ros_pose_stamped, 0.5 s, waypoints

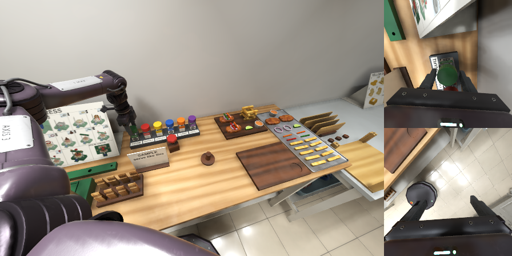R 362 -506 269, 0 0 -100, 0 -100 0, 110. L 496 523 109, 0 0 -100, 92 38 0, 57. Base. Head 20 44. Camera 132 29 620, 67 25 -70, 34 -94 0
right_pose: {position: {x: 0.3623, y: -0.5056, z: 0.2690}, orientation: {x: -1.000, y: 0.000, z: 0.001, w: 0.001}}
right_gripper: {position: 0.1100}
left_pose: {position: {x: 0.4957, y: 0.5228, z: 0.1086}, orientation: {x: -0.556, y: -0.831, z: 0.000, w: 0.001}}
left_gripper: {position: 0.0566}
base: {forward: 0.0000, left: 0.0000, turn_left: 0.000}
head: {pan: 0.352, tilt: 0.775}

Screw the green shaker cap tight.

right_pose: {position: {x: 0.3619, y: -0.5066, z: 0.2685}, orientation: {x: -1.000, y: 0.000, z: 0.001, w: 0.001}}
left_pose: {position: {x: 0.4953, y: 0.5227, z: 0.1081}, orientation: {x: -0.079, y: -0.997, z: 0.002, w: 0.002}}
base: {forward: 0.0001, left: -0.0003, turn_left: 0.000}
